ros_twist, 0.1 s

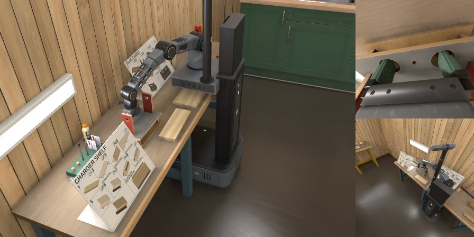R 235 596 76, 0 0 -100, -2 -100 0, 94. Base. Camera -689 1923 1305, 34 -71 -61, -92 -40 -5

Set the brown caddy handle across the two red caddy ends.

twist: {linear: {x: 0.000, y: 0.000, z: 0.050}, angular: {x: 0.00, y: 0.00, z: 0.00}}
gripper: {position: 0.094}
cmd_vel: {linear: {x: 0.000, y: 0.000}, angular: {z: 0.00}}
